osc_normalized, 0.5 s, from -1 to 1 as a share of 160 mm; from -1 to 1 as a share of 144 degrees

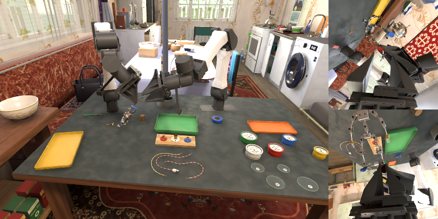R 320 -148 182, -2 66 -75, -100 3 5, 12. L 324 -101 197, -3 -97 -23, 49 -21 85, 46. Camera 1042 -73 527, -88 6 -47, 6 100 1

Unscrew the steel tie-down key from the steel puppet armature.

[0.000, -0.006, -0.002, -0.003, 0.000, -0.001, 0.95, -0.007, -0.003, -0.010, 0.007, 0.184, 0.042, 1.00]
